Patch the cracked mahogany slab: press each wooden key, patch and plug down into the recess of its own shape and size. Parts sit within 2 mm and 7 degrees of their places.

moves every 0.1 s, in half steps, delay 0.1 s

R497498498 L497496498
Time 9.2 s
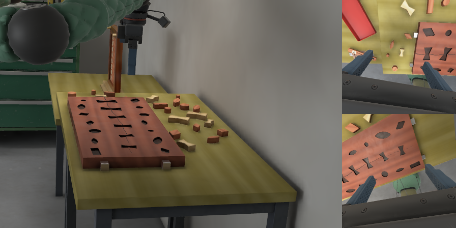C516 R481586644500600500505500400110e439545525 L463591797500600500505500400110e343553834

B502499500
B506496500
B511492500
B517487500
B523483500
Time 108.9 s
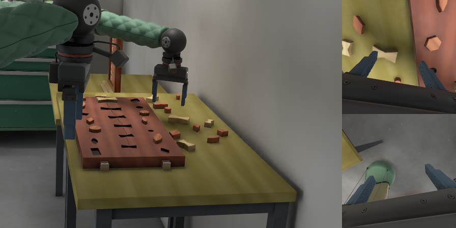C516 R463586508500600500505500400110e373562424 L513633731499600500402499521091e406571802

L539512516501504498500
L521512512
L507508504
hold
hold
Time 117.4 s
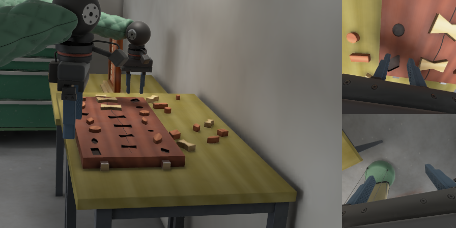C516 R462586508500600500505500400110e373562424 L481633760500600500402500482038e366568813

L564496585501496498500e545498494
L565498584503494499500
L564496585501494498500
L562498582500494500500
L562496584501494498500
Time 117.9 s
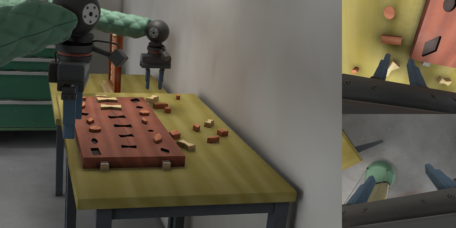C516 R462586508500600500505500400110e373562424 L497633782500600500403500477038e375568812

L563498583503494499500
L563500583503494499500
L563502580501494498500
L552506567501496498500
L540506555501496498500e551502483
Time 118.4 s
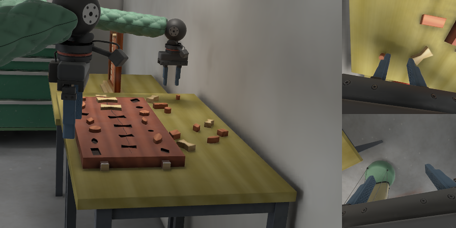C516 R462586508500600500505500400110e373562424 L514633803500600500404500472038e387570809

L527506534501496498500
L514504520
L505502507
hold
hold
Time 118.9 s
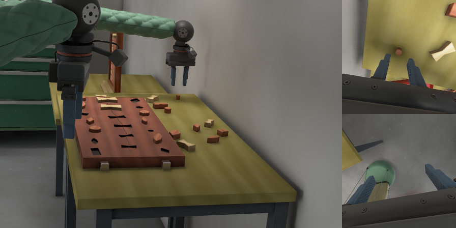C516 R462586508500600500505500400110e373562424 L521636812500600500405500470038e394570807

hold
hold
hold
L499496495
hold
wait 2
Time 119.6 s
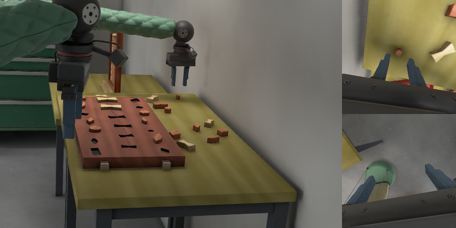C516 R462586508500600500505500400110e373562424 L521635812501600500405500470038e394570807

L498510499
L498526499
L498538499
L500540500502500501500
L498534499
L498526499
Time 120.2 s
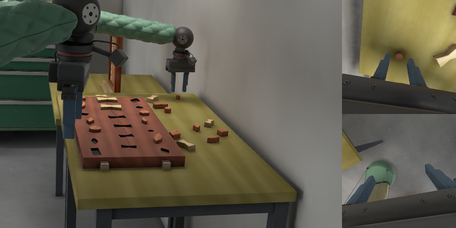C516 R462586508500600500505500400110e373562424 L521643812500600500405500470038e395572806

L498514499
L498506499
hold
hold
L499496497500500500462
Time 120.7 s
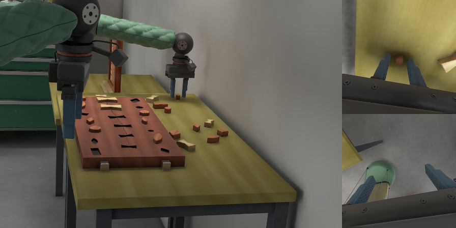C516 R462586508500600500505500400110e373562424 L521647812500600500405500470038e395574806

hold
hold
hold
hold
hold
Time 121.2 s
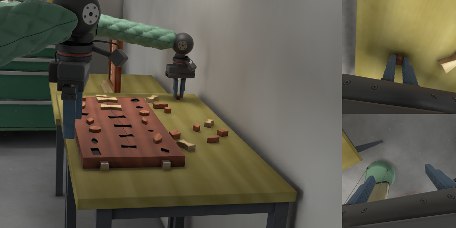C516 R462586508500600500505500400110e373562424 L521647812500600500405500470015e395574806

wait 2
L497484498
L498468496
L496450484
L493438468
L487438442e499478502
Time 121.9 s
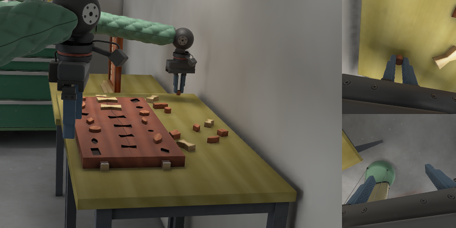C516 R462586508500600500505500400110e373562424 L521641810500600500405500470015e395573806

L484442419e502482501
L481452401e500492500
L479468396e505496499
L479482391
L479490391
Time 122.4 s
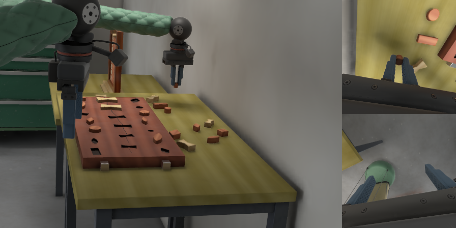C516 R462586508500600500505500400110e373562424 L517630788500600501405500470015e391569808

L479494391
L479496391
L479498391
L479498391e532500488
L479498391e532498488
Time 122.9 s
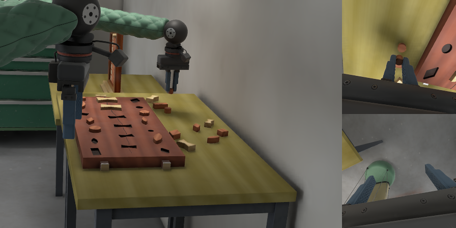C516 R462586508500600500505500400110e373562424 L512629760500600501405500470015e393570807

L478496393e538498485
L478498390
L479496391
L480498394
L479498391
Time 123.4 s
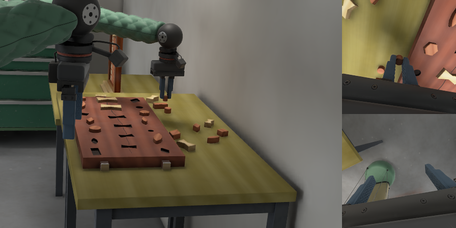C516 R462586508500600500505500400110e373562424 L507629732500600501405500470015e401570804

L479498396e554506474
L478498393e558502471
L478500393e564506465
L479502391e565512463
L481502397e568506458
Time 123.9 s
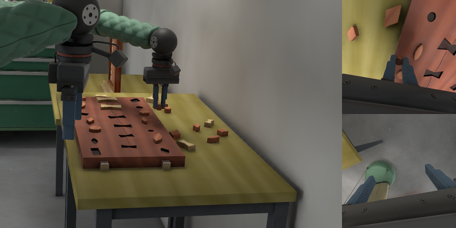C516 R462586508500600500505500400110e373562424 L502630705500600501405500470015e414571798

L480504398
L481506413
L484506431
L489508455
L493506473
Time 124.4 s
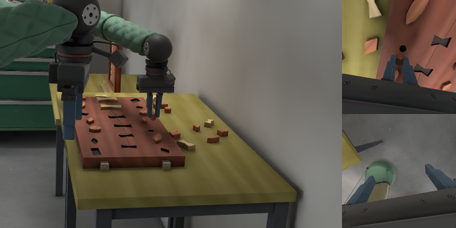C516 R462586507500600500505500400110e373562424 L498631682500600501405500470015e428573788

hold
hold
hold
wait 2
L498500503
L497500505
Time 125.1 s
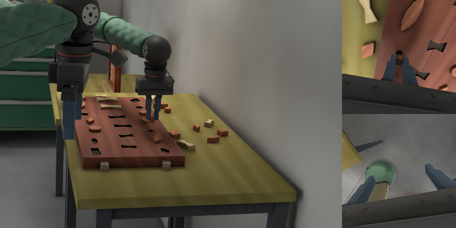C516 R462586507500600500505500400110e373562424 L498632680500600500405500470015e430574787

hold
hold
hold
L499510502
L499524502
